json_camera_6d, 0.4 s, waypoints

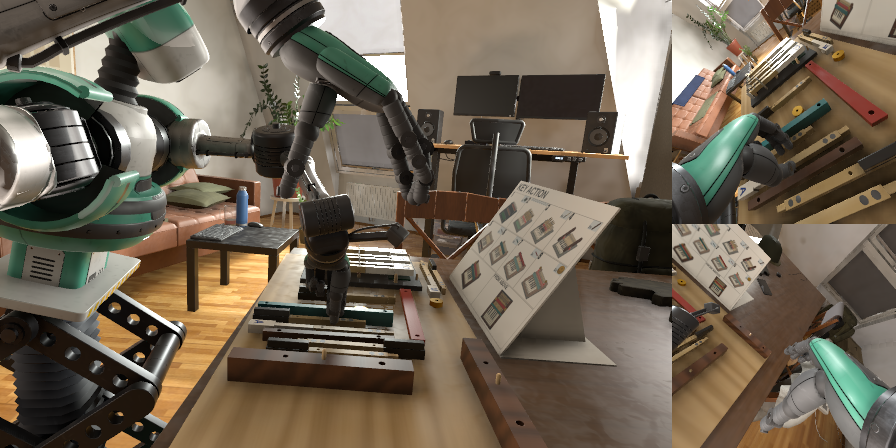R 13 -34 411, -4 98 20, 99 2 13, 96, tips 15 -12 123, 21 106 124, 4 106 125, -13 107 122, -28 104 102. L -2 151 755, -5 97 25, -5 25 -97, 16, tips 15 -31 124, 24 -63 126, 6 -62 125, -10 -40 66, -22 -39 59. Base. Camera 352, 5 -98 -20
{"right": {"position": [0.013, -0.034, 0.411], "rotation": [-0.120, -0.208, 0.971, 0.992, 0.017, 0.126], "gripper": 0.096, "thumb": [0.015, -0.012, 0.123], "index": [0.021, 0.106, 0.124], "middle": [0.004, 0.106, 0.125], "ring": [-0.013, 0.107, 0.122], "little": [-0.028, 0.104, 0.102]}, "left": {"position": [-0.002, 0.151, 0.755], "rotation": [0.997, 0.060, -0.038, -0.052, 0.252, -0.966], "gripper": 0.016, "thumb": [0.015, -0.031, 0.124], "index": [0.024, -0.063, 0.126], "middle": [0.006, -0.062, 0.125], "ring": [-0.010, -0.040, 0.066], "little": [-0.022, -0.039, 0.059]}, "base": [0.000, 0.000, 0.000]}

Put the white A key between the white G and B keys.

{"right": {"position": [0.013, -0.034, 0.411], "rotation": [-0.120, -0.208, 0.971, 0.992, 0.018, 0.126], "gripper": 0.096, "thumb": [0.015, -0.012, 0.123], "index": [0.021, 0.106, 0.124], "middle": [0.004, 0.106, 0.125], "ring": [-0.013, 0.107, 0.122], "little": [-0.028, 0.104, 0.102]}, "left": {"position": [-0.002, 0.177, 0.760], "rotation": [0.997, 0.065, -0.029, -0.044, 0.246, -0.968], "gripper": 0.016, "thumb": [0.015, -0.031, 0.125], "index": [0.024, -0.063, 0.126], "middle": [0.006, -0.062, 0.125], "ring": [-0.010, -0.040, 0.065], "little": [-0.021, -0.038, 0.059]}, "base": [0.000, 0.000, 0.000]}
